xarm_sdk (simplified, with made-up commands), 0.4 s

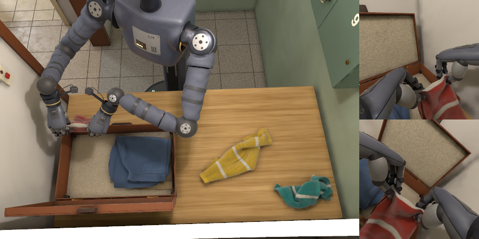R 549 -192 244, 6 8 -100, 84 53 9, 4, tips 12 34 124, 21 51 126, 5 54 127, -13 47 121, -28 87 110. L 513 -114 243, 21 -54 -82, -97 -23 -10, 3, tips 15 -34 125, 22 -50 126, 4 -53 128, -12 -43 120, -28 -49 109. Base. Camera 689 439 1402, -31 -17 -94, -43 90 -2
right.set_servo_cartesian([548.6, -192.2, 243.7, 174.9, -2.1, 122.6])
right.set_gripper_position(31)
right.move_thumb(12.4, 33.5, 124.1)
right.move_index(21.5, 50.5, 125.7)
right.move_middle(4.8, 53.5, 127.0)
right.move_ring(-12.6, 47.0, 121.2)
right.move_little(-28.5, 87.3, 109.9)
left.set_servo_cartesian([512.9, -113.9, 243.2, -173.2, -34.7, -80.3])
left.set_gripper_position(25)
left.move_thumb(14.9, -33.7, 124.7)
left.move_index(21.7, -50.3, 125.7)
left.move_middle(3.7, -52.6, 127.6)
left.move_ring(-11.5, -43.2, 119.6)
left.move_little(-27.5, -48.8, 109.3)
base.move(0.0, 0.0, 0.0)

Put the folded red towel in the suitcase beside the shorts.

right.set_servo_cartesian([581.7, -176.1, 223.7, 174.5, -2.1, 123.6])
right.set_gripper_position(0)
right.move_thumb(21.3, 77.8, 98.6)
right.move_index(17.4, 23.5, 110.7)
right.move_middle(4.7, 37.1, 117.4)
right.move_ring(-12.6, 46.9, 121.2)
right.move_little(-27.4, 87.6, 110.0)
left.set_servo_cartesian([544.5, -97.5, 223.1, -173.1, -34.6, -79.4])
left.set_gripper_position(0)
left.move_thumb(21.2, -79.7, 98.5)
left.move_index(17.4, -22.9, 110.7)
left.move_middle(5.5, -34.4, 117.3)
left.move_ring(-11.5, -41.8, 118.7)
left.move_little(-27.7, -49.6, 109.3)
